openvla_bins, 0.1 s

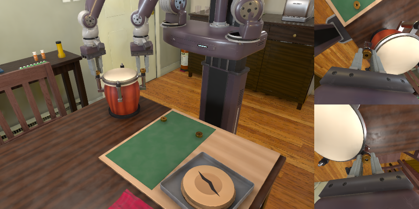R -273 -150 1019, 3 86 51, -65 40 -64, 26. L -65 -160 1026, 3 86 51, -99 10 -11, 26. Base. Camera 597, -3 -86 -51

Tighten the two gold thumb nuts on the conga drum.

128 128 128 129 167 150 1 128 128 128 130 166 151 0 128 128 128
